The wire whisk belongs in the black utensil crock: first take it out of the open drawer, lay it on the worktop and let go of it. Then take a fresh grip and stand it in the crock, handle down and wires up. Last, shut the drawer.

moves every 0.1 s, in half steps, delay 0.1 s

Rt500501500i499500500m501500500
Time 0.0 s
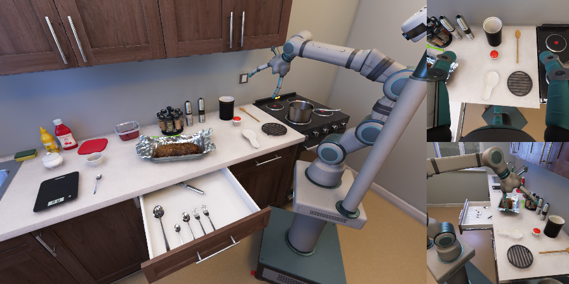C534 R569583535466578553593536507184t500394679i591553679m409553679e655552413

R496506492502496500500t500512500i490494500m510494500
R487516479504488500500
R476526463508478500500t500511499i491495499m509495499
R467538450510470500500t500507499i491495499m509495499
R463544442512466501500t500506500i490494500m509495500
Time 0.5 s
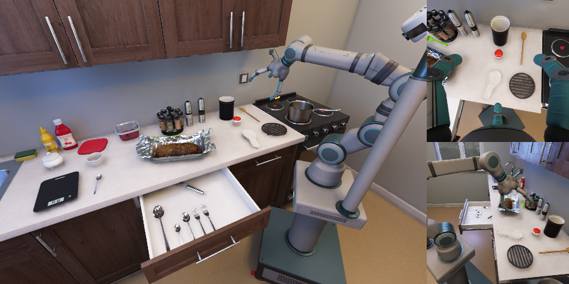C534 R565587529460575552592535519165t500407679i580546679m420546679e659554411

R461546440512464501500t500506500i490494500m510494500
R459546440512464501500t500506500i489494500m511494500
R459546440510464502500t500507500i490494500m510494500
R461546440510464502500t500507500i490494500m510494500
R461546440510464502500t500508500i489494500m510494500
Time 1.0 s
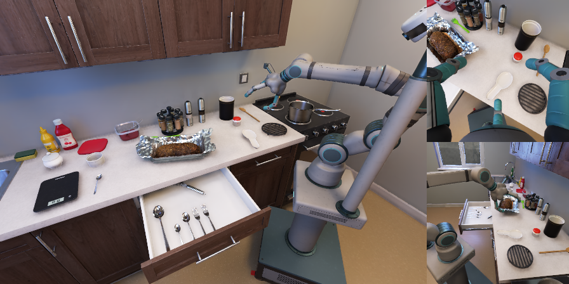C534 R554600513444569545579531552135t500418679i565537679m435538679e672561409

R459548438510462502500t500509500i490494500m510494500
R457548436508462502500t500509500i490494500m510494500
R455550436506462502500t500509500i490494500m510494500
R455552436506462502500t500509500i490494500m510494500
R453552434508462502500t500511500i490494500m510494500
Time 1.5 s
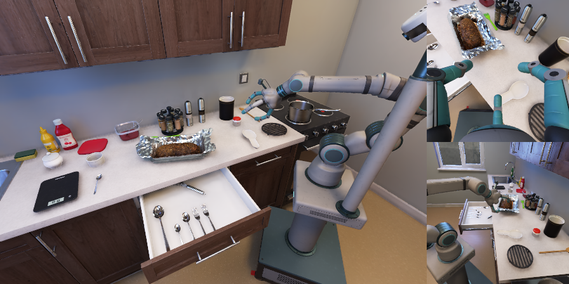C534 R541613495430565529556525579103t500431679i550529679m450529679e678564412

R449554432506462502500t500512500i490494500m510494500
R447554433506464502500t500512500i489494500m511494500
R443556431506464500500t500512500i489494500m511494500
R441558431506464500500t500512500i489494500m511494500
R439558433506466500500t500512500i494497500m509495500
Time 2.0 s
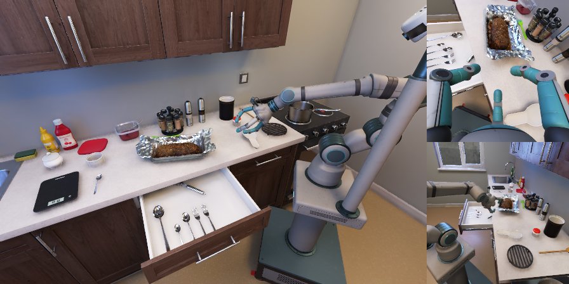C534 R527629476423564508526518595068t500449679i535520679m465520679e674561420

R439558433506468500500t500512500i495497500m505497500
R437560435506470502500t500512500i497498500m503498500
R437560435508474502500t500501499i498498499m502499499
R437560435508476502500t500503499i493496498m507496498
R437560437510478504500t500504500i499500500m501500500
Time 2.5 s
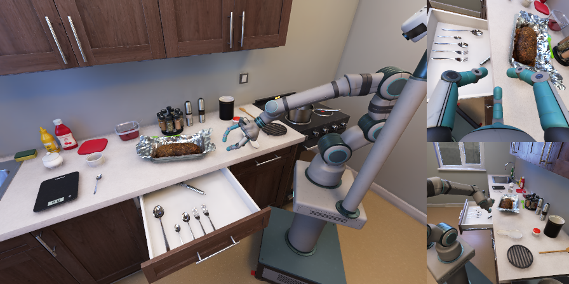C534 R510645457423564493499510599048t500463678i528516679m472516679e657556430

R435562439512480505500t500505500i497498499m503498499
R437566443512484505500t500507498i494497497m505497497
R437572447514488505500t500499500i501501500m498501500
R440578455518490505500t500501501i503502502m497502502
R442584465522494503500
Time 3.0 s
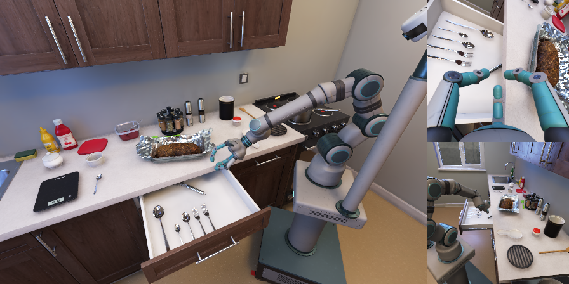C534 R491667441422562490483494598040t500467678i525514678m475515678e631561435

R451580476522500503500
R461570488522504503500
R468564496520506501500
R468566500520508499500e421520486
R468572504524510499500e421534484
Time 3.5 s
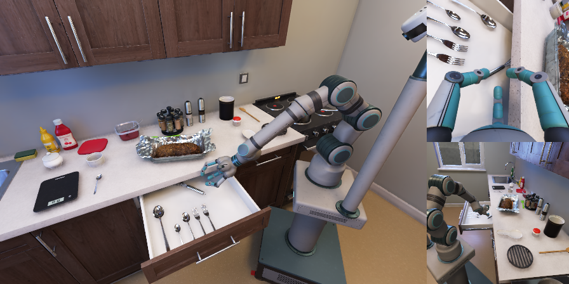C534 R481685438422563504485476596043t500469679i527516679m473516679e612564433

R474568505524510499500
R482552503518508499500
R486530503510504500500
R494512500
R498502500
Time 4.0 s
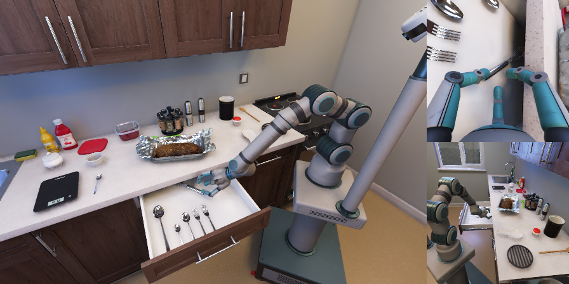C534 R475699439424562519491461591043t500469679i527516679m473516679e595572429

hold
hold
R492512502500500502500
R484526505502502504500
R480536505502502504500
R476536507
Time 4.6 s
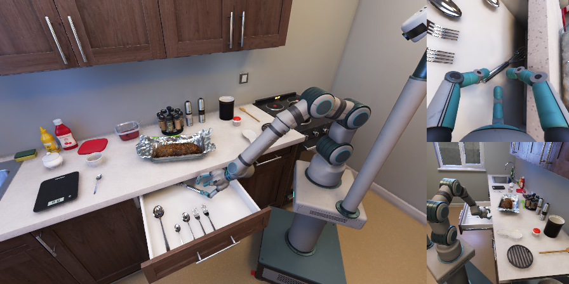C534 R474702440423561520492460591043t500469679i527516679m473516679e592575428

R480534507500500504500
R484528505t500505500i496498500m504497500
R492516500t500503499i495497498m505497498
R500506500t500504500i495497500m505497500
R502504500t500505500i495497500m505497500
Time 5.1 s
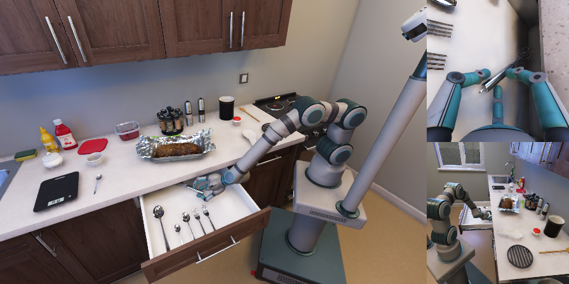C534 R469710441422559521494460591037t500472679i525514679m475514679e586583427

R502504500t500504501
Rt500499500i499499499m501499499
Rt500503499i494497498m506497498
Rt500501500i499500500m501500500
R502500500t500503501i497498501m503498501
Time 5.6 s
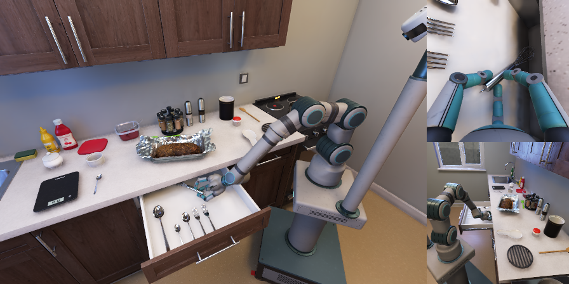C534 R469710441422559520494460591025t500477678i518511678m481511678e587583427

R502500500t500499500i501500500m501499499
Rt500503498i496497497m506496496
Rt500506496i492495494m510493493
Rt500508497i491495495m510493494
Rt500506497i495497497m507494496
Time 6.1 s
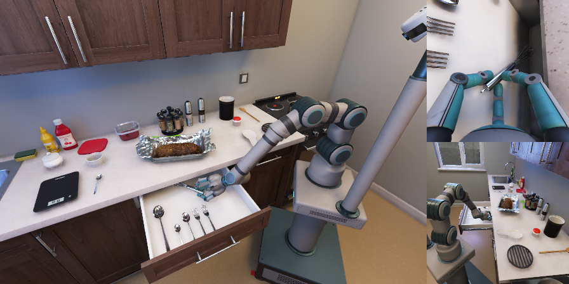C534 R469710441422559521494460591020t500478678i515508676m483511677e587583427

Rt500504498i500500501m503495498
Rm503494498
hold
R506498496
R516498491t500502499i502501501m501496499
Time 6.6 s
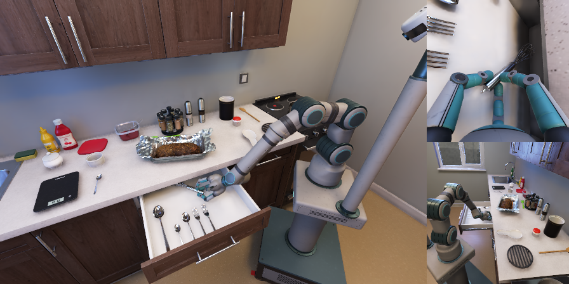C534 R469710441422559521494460591018t500478678i512507675m484511678e587583427

R527498483500502500500
R537498474
R542496468500502500500
R544500464500504500500
R542500464500504500500t500504499i499500500m503495498
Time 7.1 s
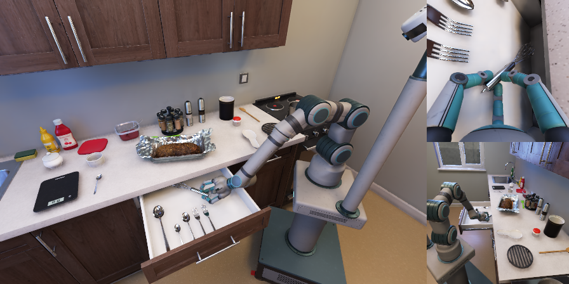C534 R477710435422559522495460591020t500477678i514508676m483511678e591580425

R540500464500504500500t500503499i501500500m502496498
R532500468500504500500i501500500
R525502479i501500500
R515500487500502500500t500501499i499500500m501498499
Rt500500501i499500500m501500500
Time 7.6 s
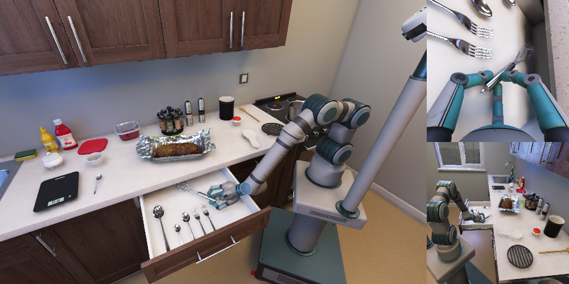C534 R488710427423558525498459591020t500478678i514508676m482510678e595578421

R500500498t500498500i501501500m498501500
Rt500496500i504502500m496502500
Rt500490500i510506501m491505500
Rt500489500i511506502m491504500
Rt500488501i509505502m494503500
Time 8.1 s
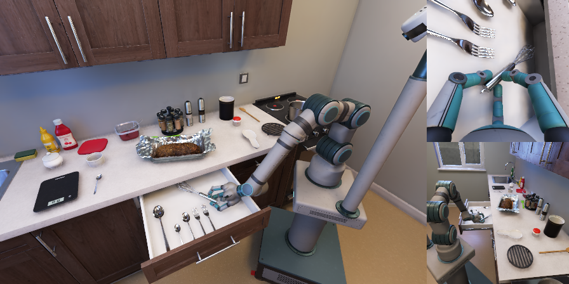C534 R488710426423558525499459591027t500475678i517510676m478513678e595578421

Rt500490502i506503502m496502501
R502502500t500482502i510506501m489506501
R502498500t500481502m487507501
R500496502498496496500t500481502i507504500m487507500
R498498504492490490500t500485502m492504500
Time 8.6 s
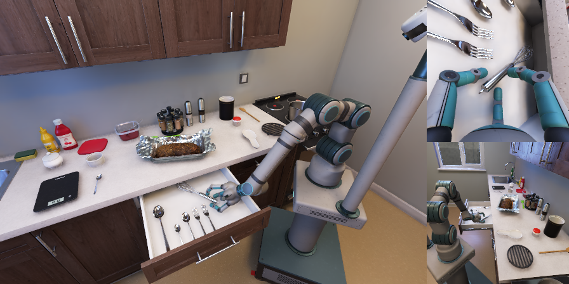C534 R488709426423558525499460591056t500461677i531518679m467519679e596577421

R496498504487484485500t500494502m498500500
R492496506483480479500t500500501m502498500
R490494508481476477500
R488492509481476479500t500505500m503498501
R488490507483478479500t500505500
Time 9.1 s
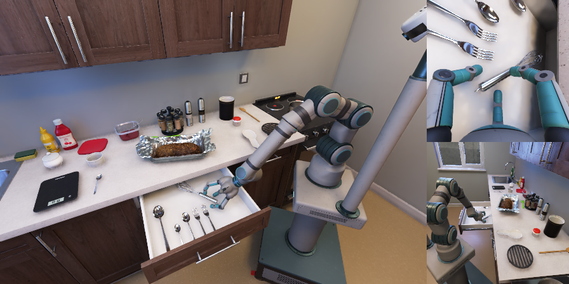C534 R486708427430571505480473594067t500452679i534520679m463521678e597572428

R488490505485482481500t500505500
R490494504489486481500t500501500i499500500m502499500
R488494505493486478500t500504499i495497498m506496498e460482504
R486496505495486476500t500502500i501500500m500500499
R484494505499488476500m499501500
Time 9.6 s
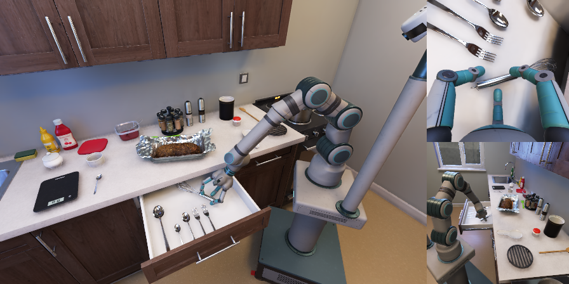C534 R484706427446583485460491591060t500458679i533519678m466519679e588565432

R486496505505490472500i503502501
R482494503511492469500
R482496503519494471500
R482498501523496473500
R482500501525498473500
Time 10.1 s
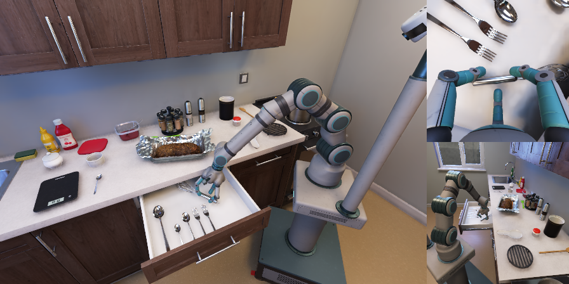C534 R481705428471595486451498587060t500460679i535520679m466520679e579566429

R482500501525498473500
R482498503527498473500
R482498501527500475500
R486502501521500479500
R490502500515498483500
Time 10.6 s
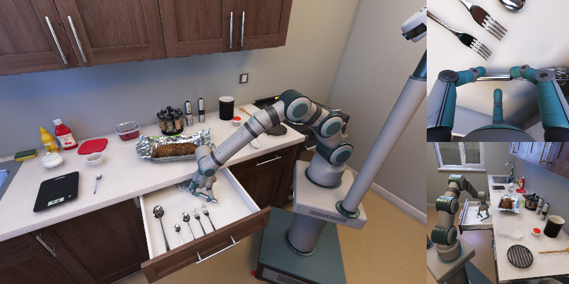C534 R477705430497599510448490585060t500460679i535520679m466520679e568575423

R496500500509500490500
hold
hold
hold
R500512500498498502500
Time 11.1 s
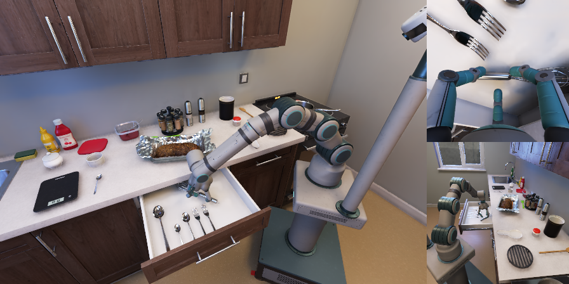C534 R476705430506598517447488584060t500460679i535520679m466520679e564580420

R500524500498496502500t500503499i496498499m504497499
R502528502500496500500t500501500i500500501m500499500
R502522502t500504499i495497499m505497499
R500514500t500500501i501500501m499501501
hold
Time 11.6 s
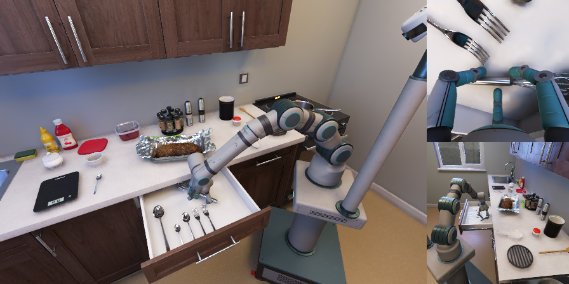C534 R476711430505598517445488582056t500462678i533519679m467519678e563582420

Rt500498501
Rt500499501i499500500m501500500
R502506502500500502500t500502499i494497498m506497498
Rt500507498i488493496m512493496
Rt500512496i483490493m516490493
Rt500512496i486492493m514491493
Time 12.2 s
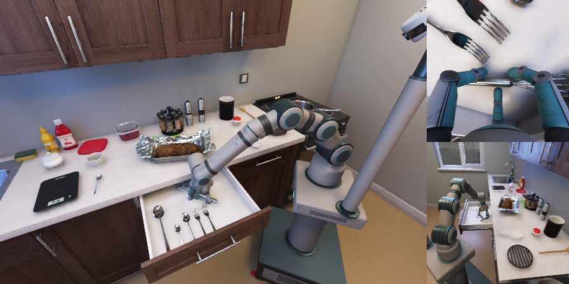C534 R476711430504599516444489582047t500465677i528516678m472517678e563582420

Rt500495503i508504503m492504503
Ri513509506m488507505
Rt500489505i515511507m486508506
Rt500490503i506504502m494504502
Rt500498501i497498499m503499499
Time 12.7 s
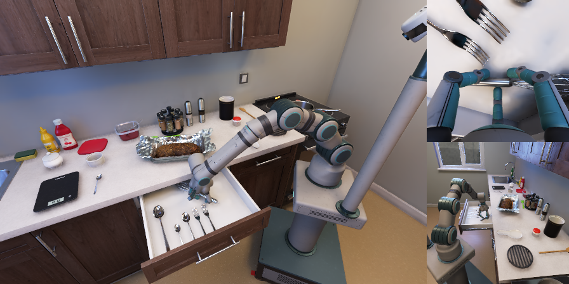C534 R476711430504599517445488582048t500469678i531518679m469517679e563582420

Rt500504499i489493496m511494496
R502506502t500510496i484490493m516491493
Rt500512495i484491492m516491492
R502502502t500509497i489494495m511493495
Rt500503500i497499500m504497499
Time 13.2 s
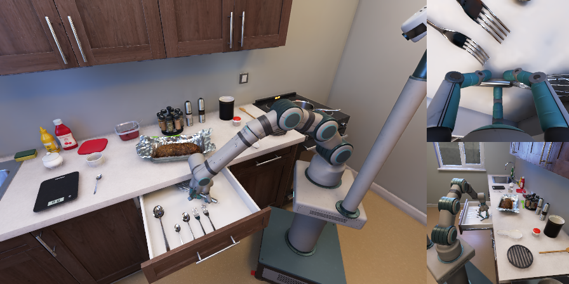C534 R476712431504599516445489582027t500475675i519510674m479512674e563582420

R500500500t500503500i496500500m507496498
R500502500t500504498i495499498m508495496
R500504502t500506498i493498497m511494495
R502506502t500506498i493498497
R502506502
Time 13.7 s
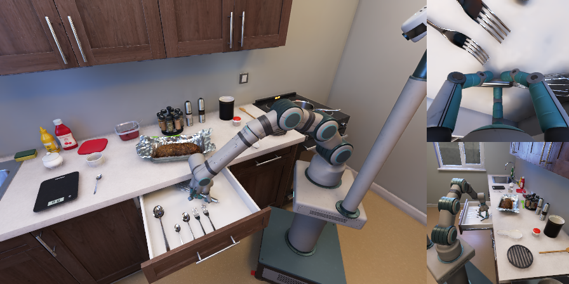C534 R476712431504599517445488582023t500478675i516507673m479512675e563582420

R502508502
R502510502
hold
R502508502m511494495
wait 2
R508490494502492500500
R515472485506484500500
R521458477508476502500t500503499i496501500m510494496
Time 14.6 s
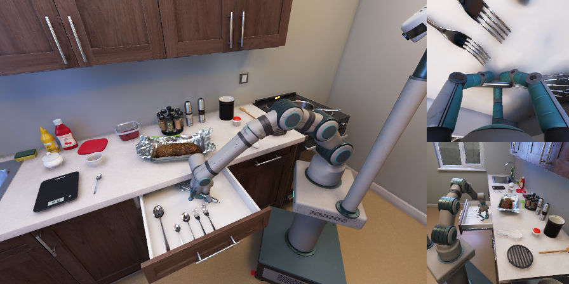C534 R477711430504598517443488581021t500480675i515506673m479512676e563582420

R529458473510472502500t500502500i497502500m508494497
R531468470512468499500t500503499i495501499m510493496
R531476472512466497500t500504498i493500497m511492494
R533476478512466497500t500505498m512492493
R533470486514468499500t500507498i491499497m514491493
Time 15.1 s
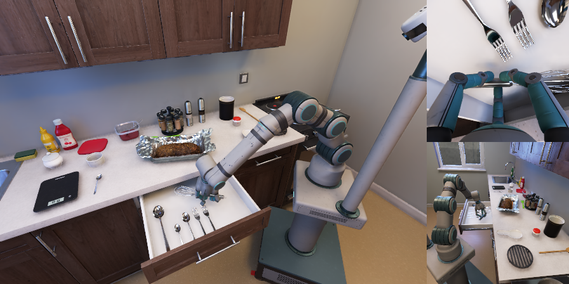C534 R484702424497596527423481561021t500480675i515505674m479513677e573572416

R534460498516470501500t500506498
R536448508518470503500
R537438518520470505500i491500496m515490492
R537436522520472505500i492501496m515490491
R537434526520474507500
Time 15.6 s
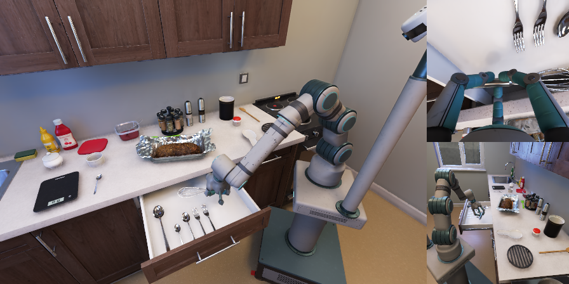C534 R493690424485591540409471531018t500482675i514504674m479513678e588562416

R535432526522472507500
R535432526522472507500i492502497
R537434526522474505500
R537436526522474505500i492503497
R533440524520476505500
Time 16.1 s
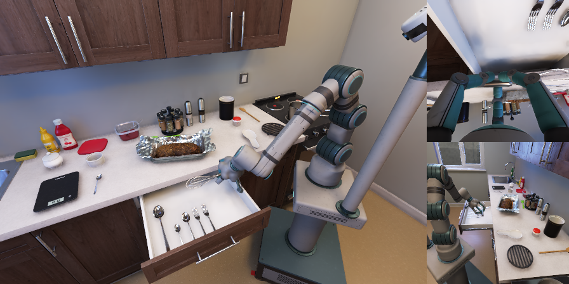C534 R503671432467580550407462500018t500482675i514504673m479512678e610552424

R527454521514480505500
R519468513510486504500
R508484508i491503497
R502494502502500500500
Ri491504497
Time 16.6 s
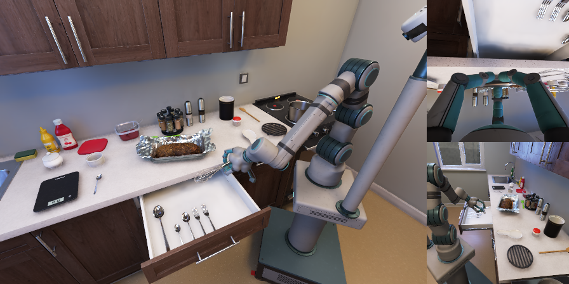C534 R508660437456572553411460480018t500482675i514504673m479512678e624548431

Rt500504498m516490491
R500498504502500502500
R505494518506496504500
R512490537508492508500
R521484561508486510500m516490490
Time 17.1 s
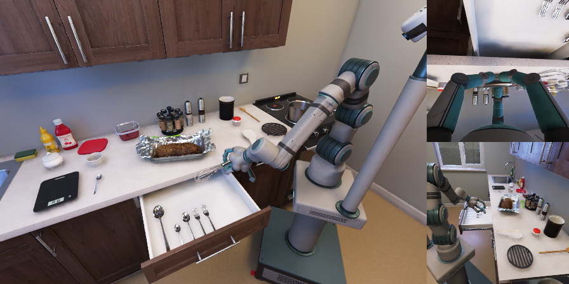C534 R509659438455570555411460478018t500482675i514504674m479512678e625548431

R528478581506480508500
R533472593504478504500
R533472595500478500500i491504496
R530472591496480496500
R528472585494482494500i490505497
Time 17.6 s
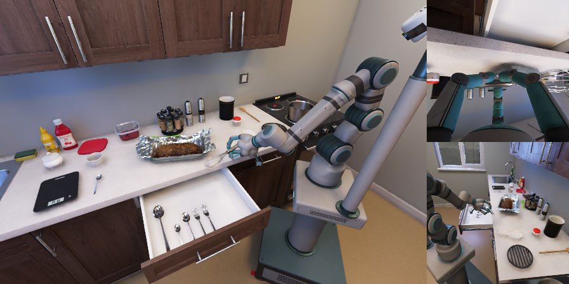C534 R516653460442566548419457461018t500482675i514504673m479512677e649550437

R524476573494484492500t500503498
R517480555494488492500
R512484541494492492500t500503499
R512488537496492492500
R510488538496492492500
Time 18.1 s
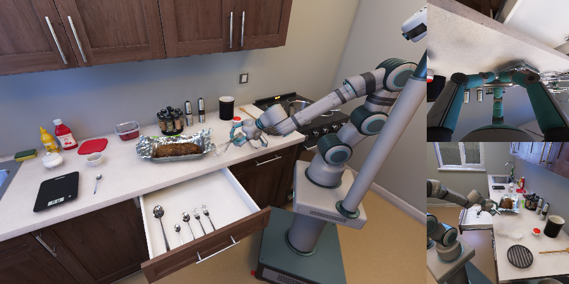C534 R521647478440572534422458453018t500482675i513505674m479512678e659549431

R510488538496492490500
R508490540496492490500
R508494542496492490500
R506496542495490488500
R504496540495488488500t500502499
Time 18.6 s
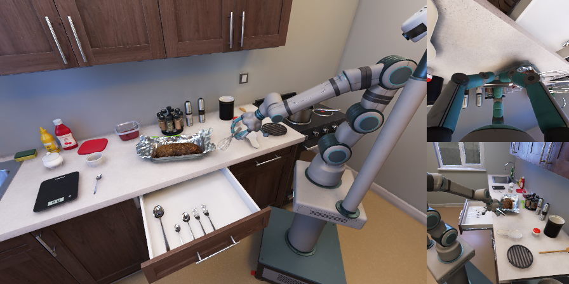C534 R524645488443578526424461448018t500482676i513505674m479512678e654546429

R504496540496490490500
R503502552493488488500
R497512570493482484500
R492518582493478482500i491505497
R486530589495476484500m517490490
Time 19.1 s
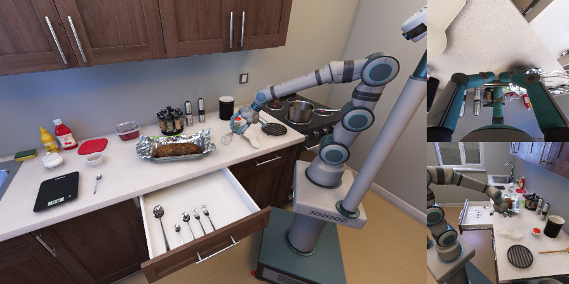C534 R525646502450585514427467441018t500482676i513505674m479512678e638544432

R479542595497474486500
R475550595497474486500
R474552591497476486500
R478556573499480484500
R483558553499488484500
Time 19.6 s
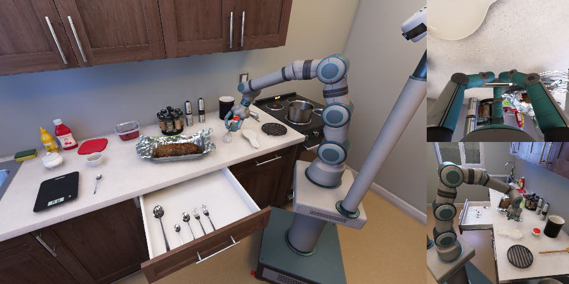C534 R519658527461592499439473426018t500482676i513505674m479512678e610549454

R488554533499494484500
R493546518501498484500
R496536506502500490500
R498528500t500501500
R500514500
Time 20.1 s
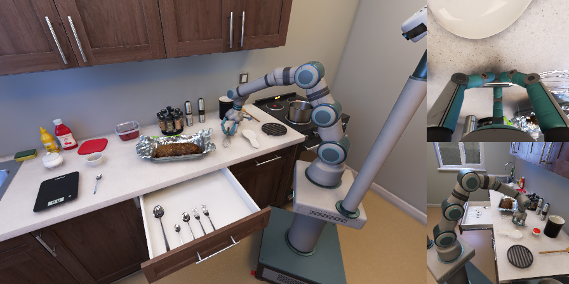C534 R517672535475597495441481422018t500482676i513505674m479512678e597557465

hold
hold
Ri491506497
Ri493504498m513492493
Rt500501500i498501500m505497498
Rt500499500i501501500m499500500
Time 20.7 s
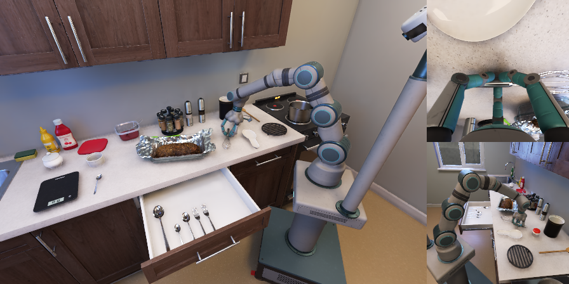C534 R517674535475597496441481422019t500482676i513505674m478512678e596557465

R500496500t500496500i503502500m498501500
R500494500t500494500i505503500m496502499
R498492500t500481501i520513503m485509500
R500488500t500470502i530520504m474515500
R502478500t500473502i527518504m479512501
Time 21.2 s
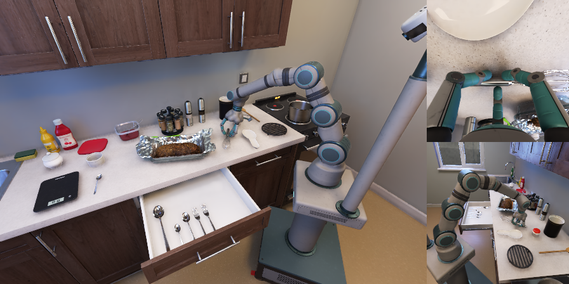C534 R517673535475597496441481422042t500469677i524512675m469518678e596557465

R504468498t500482501i518512502
R508458490500500502500i508505501
R509456476500500508500
R508464450503498516500
R508476426505498524500
